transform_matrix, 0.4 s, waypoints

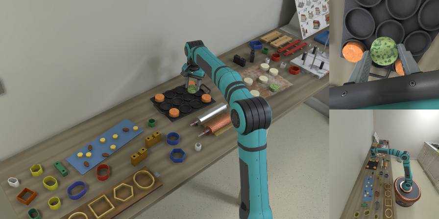R 619 -556 77, 0 0 -100, 100 7 -1, 49. Camera 79 742 1181, 35 -65 -67, -88 -48 0
matrix: -0.069 0.998 -0.005 0.619 0.998 0.069 -0.003 -0.556 -0.003 -0.005 -1.000 0.077; gripper: 0.049

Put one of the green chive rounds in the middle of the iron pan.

matrix: -0.069 0.998 -0.001 0.634 0.998 0.069 0.001 -0.543 0.001 0.000 -1.000 0.058; gripper: 0.048
